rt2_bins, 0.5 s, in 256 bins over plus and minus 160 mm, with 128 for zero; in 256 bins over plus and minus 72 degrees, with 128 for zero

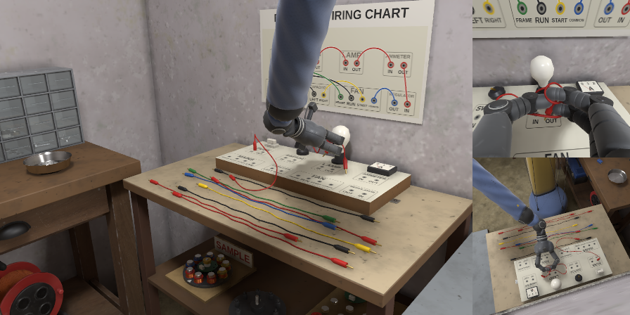R 1017 -404 123, 87 -16 -47, -21 -98 -5, 0, tips 0 -9 159, 15 1 157, -15 13 161. Base. Camera -94 -909 496, 75 58 -32, 60 -80 -4

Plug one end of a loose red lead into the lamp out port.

0 138 127 123 107 102 124 255 128 128 128 128 128 128 128 128 128 128 128 128
